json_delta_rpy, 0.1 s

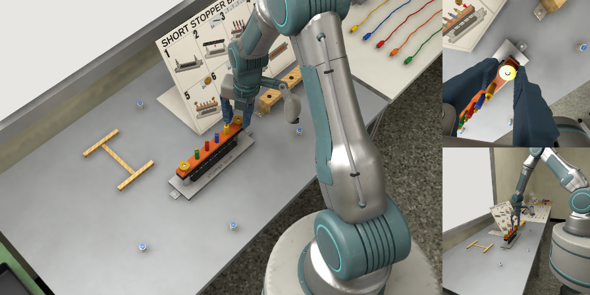R 502 -161 101, 0 0 -100, -85 -53 -1, 32. Camera -98 416 1187, 43 -36 -82, -64 -77 0

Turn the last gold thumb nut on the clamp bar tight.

{"arm": {"position": {"x": 1.4, "y": -0.4, "z": -0.5}, "rotation": {"roll": 0.1, "pitch": 0.0, "yaw": 4.6}}}
